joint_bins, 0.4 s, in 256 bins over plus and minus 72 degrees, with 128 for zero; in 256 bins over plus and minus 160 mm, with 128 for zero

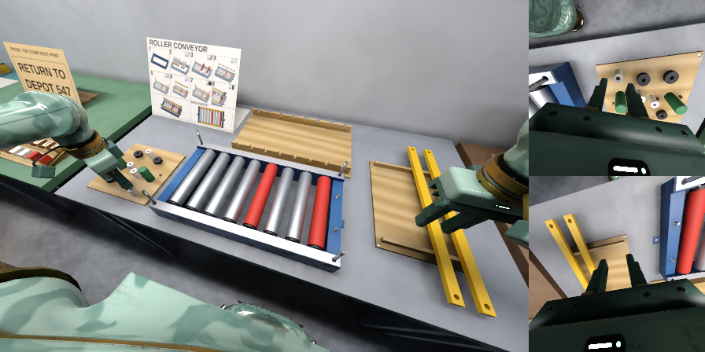R joints 140 56 -126 129 131 -90 92, 401 -244 155, 1 0 -100, 0 100 0, 33. L joints 94 101 -92 120 117 -98 28, 340 489 71, 0 0 -100, 36 93 0, 33. Torso joints 249. Base. Head 17 52. Camera 176 22 469, 59 18 -78, 30 -95 0

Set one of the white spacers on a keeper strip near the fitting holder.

128 128 128 128 128 128 128 77 123 125 121 124 117 143 123 78 128 128 128 128 128 128
